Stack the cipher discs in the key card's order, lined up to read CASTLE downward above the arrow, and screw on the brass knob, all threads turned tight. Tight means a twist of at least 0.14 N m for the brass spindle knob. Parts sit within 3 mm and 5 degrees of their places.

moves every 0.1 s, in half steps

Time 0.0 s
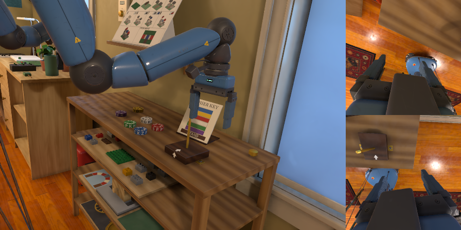C518 R528558418500600500578500438094e456525394 L373558574500600500578500438094e353516498

hold
L503496495502498499500
L506492486504496499500
L517482470509490495500
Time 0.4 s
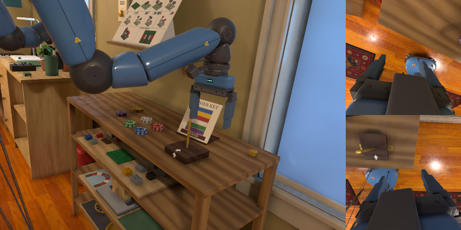C518 R528558419500600500578500438094e456525394 L374557572501600502580501440094e353517497

L526472453514484492500
L531466441518480489500
L532462437520478488500
L530466444518480489500
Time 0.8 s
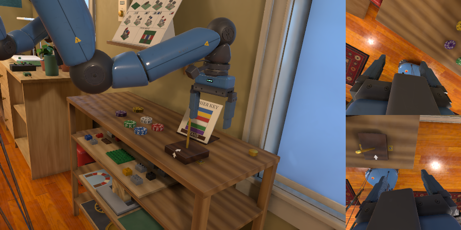C518 R528558418500600500578500438094e456525394 L381549559507598517588502453094e352524483

L525474456512484490500
L519482470509488493500
L512488482505492495500
L506494490
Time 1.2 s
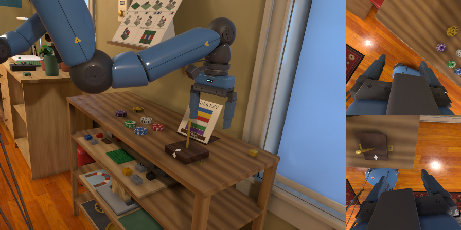C518 R528558418500600500578500438094e456525394 L385545553510597524592500460094e351527475

hold
L499500498500500500500
hold
L500498500
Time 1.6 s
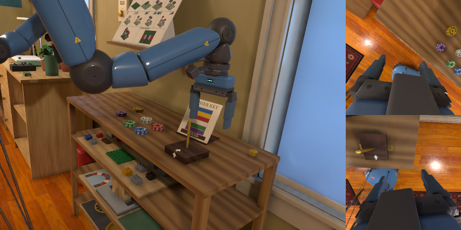C518 R528558418500600500578500438094e456525394 L385545553510597524592500460094e351527475

R500494500 L500494500
R500480500e500482500 L500482500e500482500
R500468500e500466500 L500470500e499468498
R499468498e498464499 L500468500e499464498
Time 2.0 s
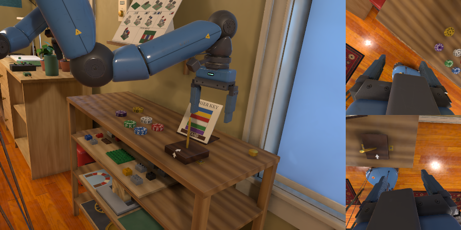C518 R528553419500600500578500438094e456521394 L385541553510597524592500460094e351524475

R498480499e498478499 L498478499e499478498
hold
L500500500
hold
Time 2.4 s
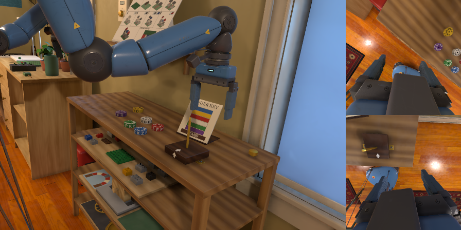C518 R528552418500600500578500438094e456518394 L385539553510597524592500460094e351521475

hold
L500498500
B501499498
B506493493
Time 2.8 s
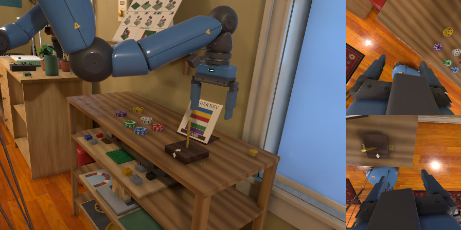C518 R528551418500600500578500437094e456518394 L386539553511597523592500460094e351521475

B513485485
B521478477
B526472470
B529467465
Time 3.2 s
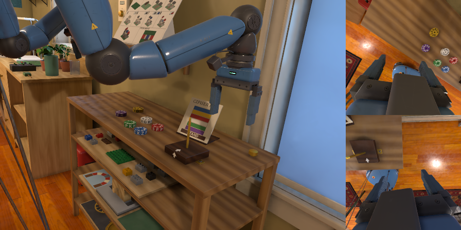C518 R543551406501600500573500431094e467518389 L411539552513597523588499453094e368521477

B530465463
B530466464
B528469466
B524473470
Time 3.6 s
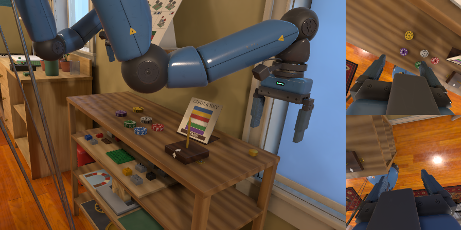C518 R563552388500600500565500424094e486518378 L448539547514597521583500444094e396521477

B519479477
B513486485
B506494493
hold
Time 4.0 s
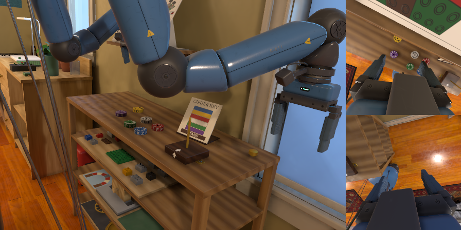C518 R570552381500600500562500421094e494518373 L461539544515597521580500440094e409521476

hold
hold
hold
hold
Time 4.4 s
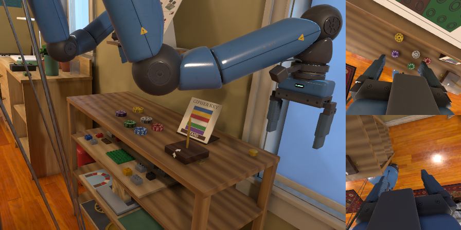C518 R568551381500600500562500422094e493518373 L459539545516597521580500441094e409521476

hold
hold
hold
hold
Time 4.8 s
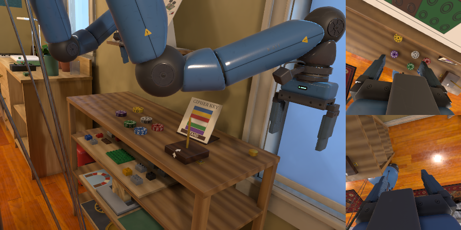C518 R569552381500600500562500422094e493518373 L460539544515597521580500440094e409521476

L494510500497502503500
L491524498494504508500
L489544497489508513500
L482564495486512518500
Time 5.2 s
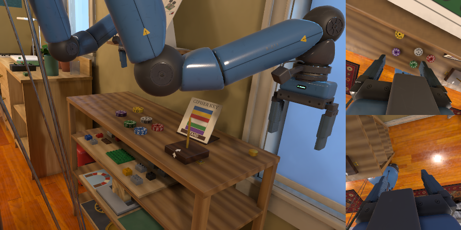C518 R569552381500600500562500422094e493518373 L458546544509599514577502437094e409521477

L474584495484514523500
L467596495482516526500
L467600495482518524500
L469602494483516521500
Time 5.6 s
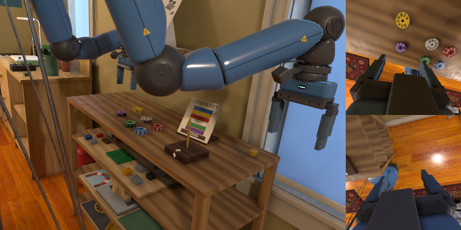C518 R569551381500600500562500422094e493518373 L451568543491600500568506427094e410520478

L473602493485516519500
L476598496484514517480
L481584499484512517500
L484568502484514517500
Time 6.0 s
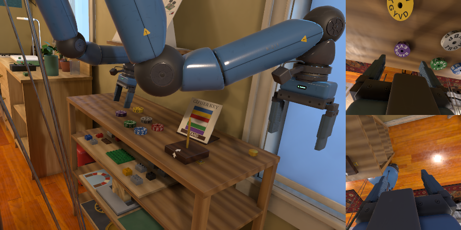C518 R569552381500600500562500422094e493518373 L446588542477597489559505419093e413518483

L492540508482514516500
L499516511481512514500
L503504510486508510500
L502502506493506506500
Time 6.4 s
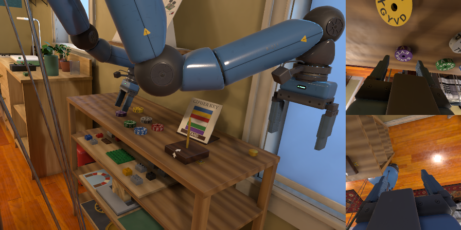C518 R569552381500600500562500422094e493518373 L446592544467592480552500415074e421511494

hold
hold
L500498500
hold
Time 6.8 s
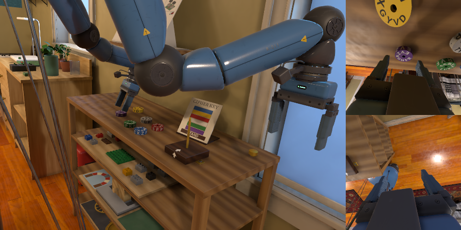C518 R569552381500600500562500422094e493518373 L446592544467592480551500414074e422510495

hold
hold
L500508500
L500516500
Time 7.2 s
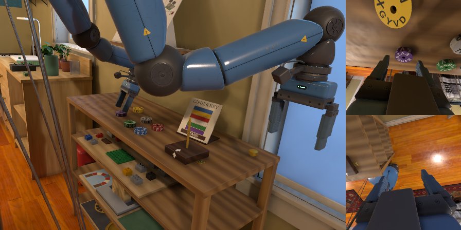C518 R569552381500600500562500422094e493518373 L446593544467592480551500414074e422509495

L500522500
L501524502
L500518500
L501508502500500500460
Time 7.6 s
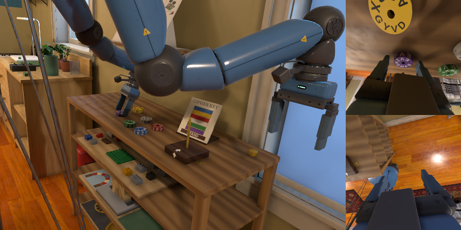C518 R569552381500600500562500422094e493518373 L446598545467592480551500414074e424507498

L500504500498500501460
L500502500500500500460
L500502500500500500460
L499500498500500500460
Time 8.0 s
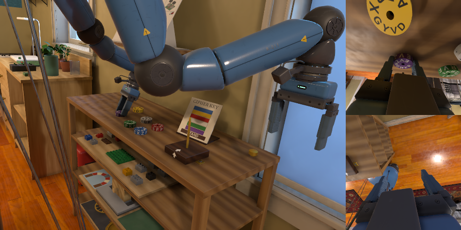C518 R569552381500600500562500422094e493518373 L446598545466592480551500414051e425506500

L500500500500500500490
L500500500500500500490
L500500500500500500490
hold
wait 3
